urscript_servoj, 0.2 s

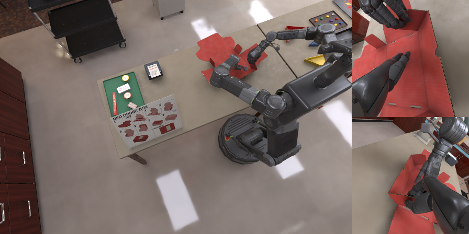R joints 78 40 -101 85 119 -52 -60, 436 -117 75, -12 0 -99, -2 100 0, 0, tips 17 39 124, 20 51 125, 4 53 125, -13 54 123, -27 49 109. L joints 82 24 -114 86 82 -41 3, 456 61 20, -11 25 -96, -44 85 28, 29, tips 56 -104 74, 27 -144 96, 2 -153 102, -17 -145 97, -40 -123 85. Torso joints 349. Base. Camera -109 812 1309, 32 -14 -94, -46 -89 -3
servoj([1.3672, 0.6912, -1.7650, 1.4840, 2.0833, -0.9049, -1.0427]) # right
rq_move(255) # right
set_thumb([0.017, 0.039, 0.124]) # right
set_index([0.020, 0.051, 0.125]) # right
set_middle([0.004, 0.053, 0.125]) # right
set_ring([-0.013, 0.054, 0.123]) # right
set_little([-0.027, 0.049, 0.109]) # right
servoj([1.4385, 0.4236, -1.9944, 1.4977, 1.4315, -0.7177, 0.0470]) # left
rq_move(177) # left
set_thumb([0.056, -0.104, 0.074]) # left
set_index([0.027, -0.144, 0.096]) # left
set_middle([0.002, -0.153, 0.102]) # left
set_ring([-0.017, -0.145, 0.097]) # left
set_little([-0.040, -0.123, 0.085]) # left
set_torso([0.349])
set_base([0.000, 0.000, 0.0000])

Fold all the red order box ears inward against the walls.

servoj([1.3213, 0.5554, -1.7216, 1.1883, 2.2021, -1.1009, -1.1359]) # right
set_thumb([0.017, 0.058, 0.116]) # right
set_index([0.020, 0.043, 0.122]) # right
set_middle([0.004, 0.048, 0.122]) # right
set_ring([-0.012, 0.047, 0.121]) # right
servoj([1.4337, 0.3944, -2.0076, 1.4618, 1.4691, -0.7712, 0.0221]) # left
rq_move(217) # left
set_thumb([0.055, -0.103, 0.074]) # left
set_index([0.027, -0.143, 0.097]) # left
set_middle([0.007, -0.135, 0.118]) # left
set_ring([-0.018, -0.145, 0.097]) # left
set_little([-0.040, -0.122, 0.086]) # left
set_base([0.000, 0.000, 0.0003])
